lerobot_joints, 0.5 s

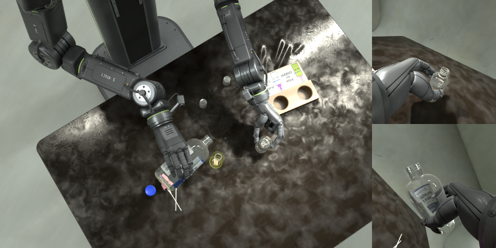R joints -5 14 -27 111 -59 -43 55, 517 -150 183, 70 -24 -68, 70 6 71, 54, tips 15 6 105, 17 72 105, 3 74 105, -11 74 102, -24 70 92. L joints 3 3 -16 78 -25 -16 102, 567 96 54, 58 -64 -50, -74 -67 0, 31, tips 13 -17 104, 20 -60 105, 6 -60 105, -9 -35 47, -18 -35 43. Torso joints 806. Base. Camera 662 -230 1287, -20 13 -97, 54 84 0
{"right_j1.pos": -4.9, "right_j2.pos": 13.9, "right_j3.pos": -27.3, "right_j4.pos": 111.1, "right_j5.pos": -58.6, "right_j6.pos": -42.6, "right_j7.pos": 55.1, "right_grip.pos": 68, "right_thumb_x.pos": 14.9, "right_thumb_y.pos": 6.0, "right_thumb_z.pos": 104.6, "right_index_x.pos": 17.4, "right_index_y.pos": 72.0, "right_index_z.pos": 105.3, "right_middle_x.pos": 3.4, "right_middle_y.pos": 74.2, "right_middle_z.pos": 105.2, "right_ring_x.pos": -10.8, "right_ring_y.pos": 74.1, "right_ring_z.pos": 102.2, "right_little_x.pos": -23.7, "right_little_y.pos": 70.2, "right_little_z.pos": 91.8, "left_j1.pos": 3.2, "left_j2.pos": 3.4, "left_j3.pos": -16.1, "left_j4.pos": 77.9, "left_j5.pos": -25.4, "left_j6.pos": -15.9, "left_j7.pos": 102.5, "left_grip.pos": 38, "left_thumb_x.pos": 13.3, "left_thumb_y.pos": -17.1, "left_thumb_z.pos": 104.2, "left_index_x.pos": 19.8, "left_index_y.pos": -60.4, "left_index_z.pos": 104.9, "left_middle_x.pos": 5.9, "left_middle_y.pos": -60.4, "left_middle_z.pos": 105.0, "left_ring_x.pos": -8.7, "left_ring_y.pos": -35.4, "left_ring_z.pos": 47.1, "left_little_x.pos": -18.3, "left_little_y.pos": -35.0, "left_little_z.pos": 42.6, "t1.pos": 806.5, "forward.pos": 0.0, "left.pos": 0.0, "turn_left.pos": 0.0}

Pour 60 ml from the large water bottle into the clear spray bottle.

{"right_j1.pos": -4.9, "right_j2.pos": 13.9, "right_j3.pos": -27.3, "right_j4.pos": 111.2, "right_j5.pos": -58.5, "right_j6.pos": -42.6, "right_j7.pos": 55.0, "right_grip.pos": 49, "right_thumb_x.pos": 15.5, "right_thumb_y.pos": 40.0, "right_thumb_z.pos": 97.5, "right_index_x.pos": 16.8, "right_index_y.pos": 54.5, "right_index_z.pos": 103.5, "right_middle_x.pos": 3.8, "right_middle_y.pos": 63.5, "right_middle_z.pos": 104.1, "right_ring_x.pos": -9.8, "right_ring_y.pos": 70.2, "right_ring_z.pos": 102.0, "right_little_x.pos": -23.5, "right_little_y.pos": 69.1, "right_little_z.pos": 92.0, "left_j1.pos": 3.3, "left_j2.pos": 3.3, "left_j3.pos": -16.1, "left_j4.pos": 77.8, "left_j5.pos": -25.4, "left_j6.pos": -15.9, "left_j7.pos": 102.5, "left_grip.pos": 42, "left_thumb_x.pos": 12.5, "left_thumb_y.pos": -15.8, "left_thumb_z.pos": 104.3, "left_index_x.pos": 20.2, "left_index_y.pos": -62.8, "left_index_z.pos": 105.4, "left_middle_x.pos": 5.6, "left_middle_y.pos": -62.8, "left_middle_z.pos": 105.4, "left_ring_x.pos": -7.8, "left_ring_y.pos": -34.5, "left_ring_z.pos": 47.2, "left_little_x.pos": -18.1, "left_little_y.pos": -35.1, "left_little_z.pos": 42.5, "t1.pos": 806.5, "forward.pos": -0.1, "left.pos": -0.2, "turn_left.pos": 0.0}
